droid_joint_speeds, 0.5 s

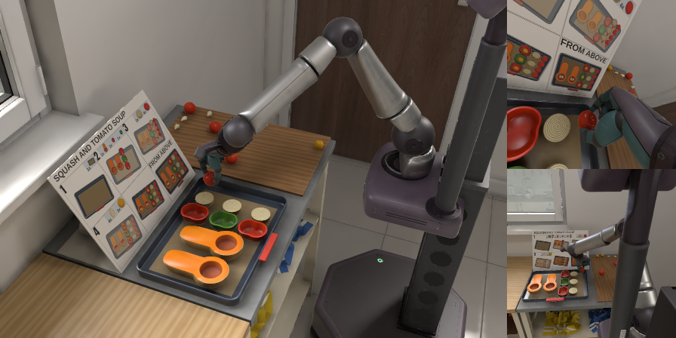R joints -11 40 33 90 -67 60 105, 571 233 69, 0 1 -100, 86 -51 0, 22, tips 15 21 124, 15 71 125, 6 44 68, -9 41 61, -21 40 56. Torso joints 556. Base. Camera 33 1331 1080, 27 -73 -63, -93 -36 1

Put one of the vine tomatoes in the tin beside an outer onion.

[-0.05, 0.10, -0.07, 0.02, -0.08, -0.06, 0.10, 0.93, 0.000, 0.000, 0.000, 0.000, 0.000, 0.000, 0.000, 0.000, 0.000, 0.000, 0.000, 0.000, 0.000, 0.000, 0.000, 0.000, 0.000, 0.000, 0.000]
